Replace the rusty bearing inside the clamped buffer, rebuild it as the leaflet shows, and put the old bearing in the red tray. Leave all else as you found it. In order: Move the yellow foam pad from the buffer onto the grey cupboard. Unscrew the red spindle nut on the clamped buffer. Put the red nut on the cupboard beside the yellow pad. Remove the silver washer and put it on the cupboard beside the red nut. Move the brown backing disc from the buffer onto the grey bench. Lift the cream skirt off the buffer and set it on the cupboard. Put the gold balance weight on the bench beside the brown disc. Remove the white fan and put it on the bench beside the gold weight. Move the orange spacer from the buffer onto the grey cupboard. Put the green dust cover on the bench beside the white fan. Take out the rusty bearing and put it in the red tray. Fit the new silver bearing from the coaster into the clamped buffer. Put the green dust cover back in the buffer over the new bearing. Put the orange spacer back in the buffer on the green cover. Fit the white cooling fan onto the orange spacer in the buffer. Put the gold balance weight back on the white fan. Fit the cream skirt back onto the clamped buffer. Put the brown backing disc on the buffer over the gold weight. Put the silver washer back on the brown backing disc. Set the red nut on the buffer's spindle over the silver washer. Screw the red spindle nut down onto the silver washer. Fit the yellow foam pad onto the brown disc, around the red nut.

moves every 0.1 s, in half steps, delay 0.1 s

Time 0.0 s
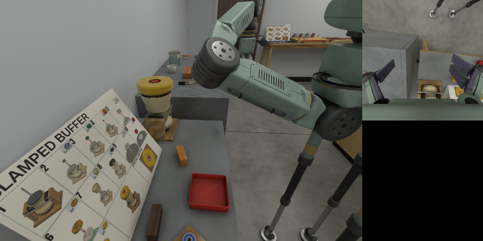C532 R561560433500600500498500400120e520529359

hold
R500494500
R500484500e500484500
R500474500e500472500
R500474500e500472500
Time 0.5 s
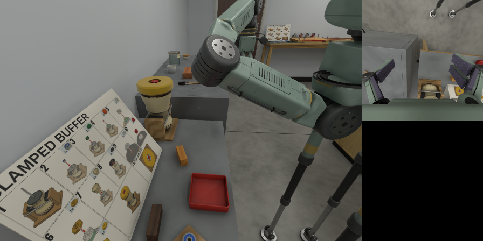C532 R561557433500600500498500400120e520528359

R500488500e500486500
R500498500
hold
hold
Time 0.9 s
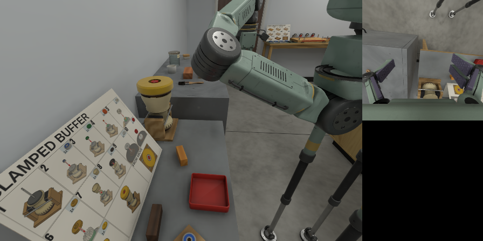C532 R561555433500600500498500400120e520524359

hold
R475494493503498501460
R448486485507494501460
R425482477511490500460
R412482472512490502460e506502420
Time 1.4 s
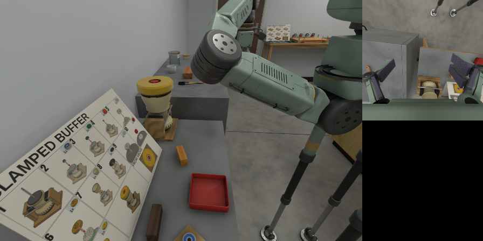C532 R556553432500600502500502400116e519525355

R405480470512490502460e511496417
R405480470512488504465
R403482471512488504500e513504438
R401484470512488504500e520496438
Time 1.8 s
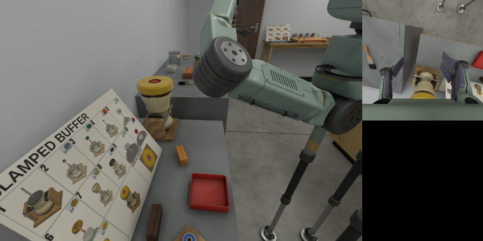C532 R536549425498599512508512401082e520528339

R403482469512488504500e515504448
R403484471512488504500
R401488470512488504500
R401490470512488504500
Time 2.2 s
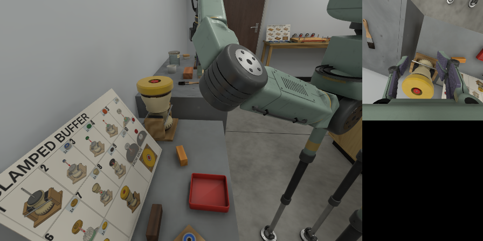C532 R515545419495598520516521404066e523529327

R401490470512488504500
R401492470512488504500
R401494470512488504500
R407496474512490502500
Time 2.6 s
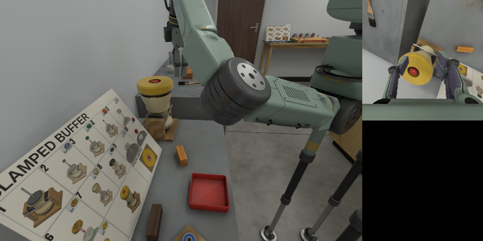C532 R490543411491595530525531408066e523535322

R424498478510492502500
R446500484506494504500
R473500492503496503500
R491500499
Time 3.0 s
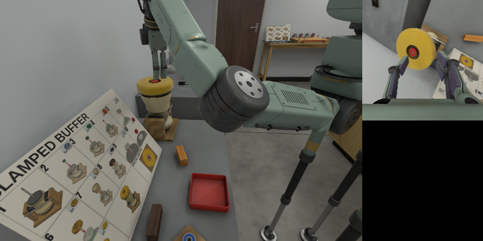C532 R476543407489593535529537412066e523536321

hold
hold
hold
hold
R502516506
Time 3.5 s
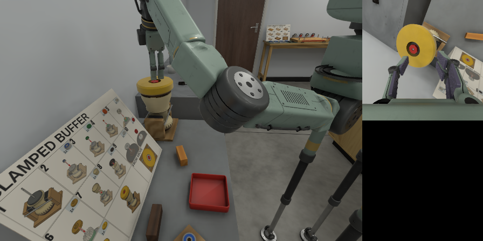C532 R475543407488593536529537412066e523536321

R502536510
R499546509
R500546506
R502546504
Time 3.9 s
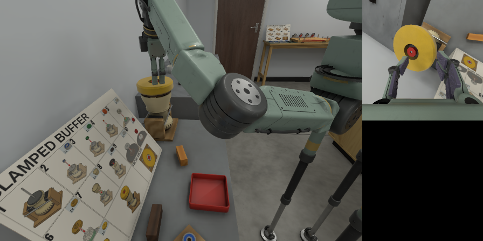C532 R475550408488593535529537412066e522541320

R501544502
R501534502
R500522500
R500510500
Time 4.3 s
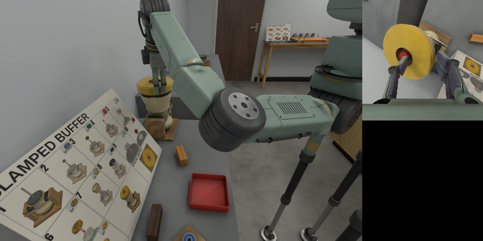C532 R475558409488593536529537412066e522545318

hold
hold
R500502500499500498460
R500502500499500498460
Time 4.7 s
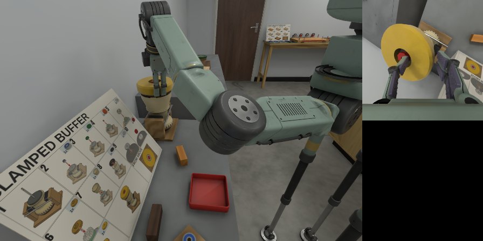C532 R475559409488593536529538412066e522546318

R499502498500500500460
R499504498500500500460
R500506500497500499460
R500504500497500499490
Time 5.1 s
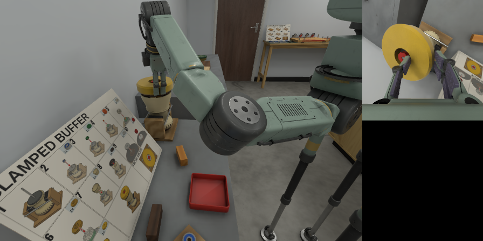C532 R476559409488592537529539413055e522546317

R500506500497500499490
R500506500497500499490
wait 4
R499502498
R499496498
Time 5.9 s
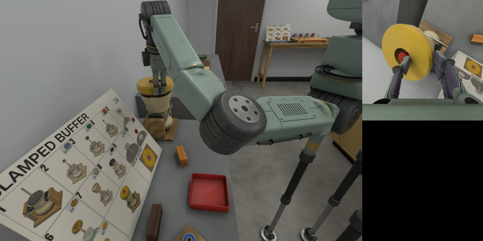C532 R476559409488592536529538412054e522546318

R500486500
R500472500
R500456500
R503450501
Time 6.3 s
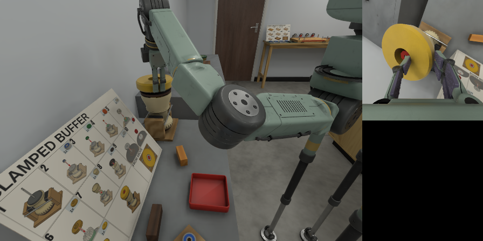C532 R475555409488593535530537412054e522544319

R511448511
R524452520
R548466536
R567490552
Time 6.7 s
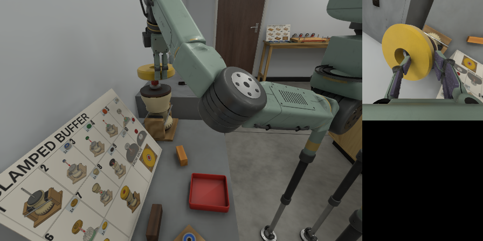C532 R479544412488593535530537412054e522537322

R576510562
R578522563
R579528565
R578530563
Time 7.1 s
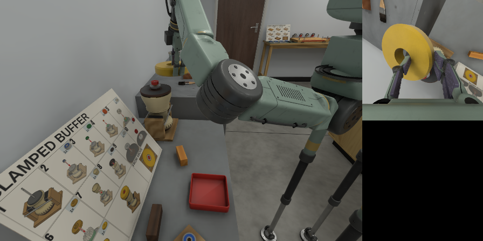C532 R496547425487593535530537412054e521534326

R580530562e488502533
R580528562
R578530563
R579532565
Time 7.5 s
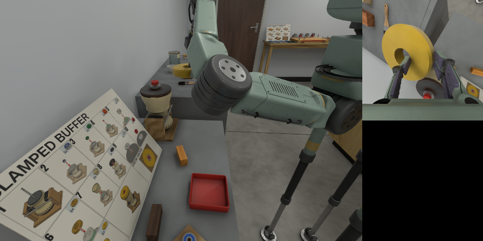C532 R513553439488593535530537412054e519534334

R577532561
R577536559
R574544558
R571554557
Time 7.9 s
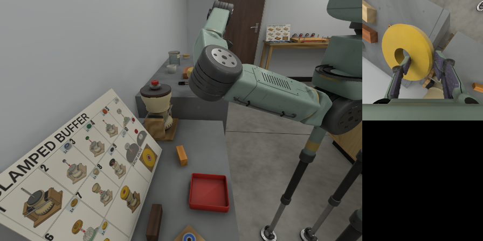C532 R530561452488593535530537412054e518531345

R561564548
R549574540
R532572526
R516560513
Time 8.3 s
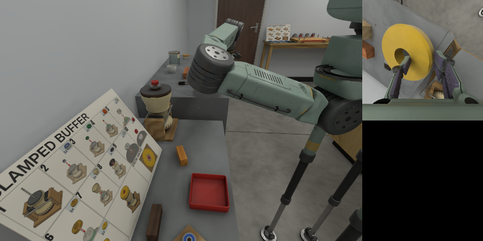C532 R543576462488593535529537412054e517532357

R504538505
R500518500
hold
hold
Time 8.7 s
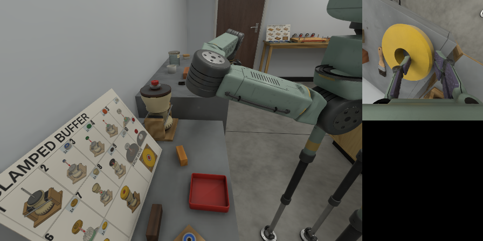C532 R544583463488593535529537412054e516535359

hold
R500502500
R500508500
R500512500
R500512500
R500510500
